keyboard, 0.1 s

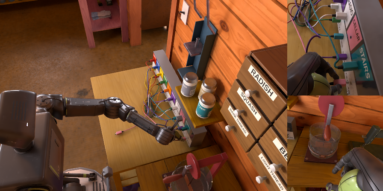R -17 871 226, 2 93 37, 100 0 -7, 12, tips 15 28 125, 15 65 125, 6 44 74, -10 41 66, -22 39 59. L 207 1071 569, 71 70 -5, 38 -45 -81, 2, tips 13 -35 124, 16 -59 125, 7 -45 62, -10 -43 56, -22 -42 51. Base. Camera 1125, 1 78 62, 100 -1 0

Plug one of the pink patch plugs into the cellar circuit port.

L> d1 s1 q1 j1 x2
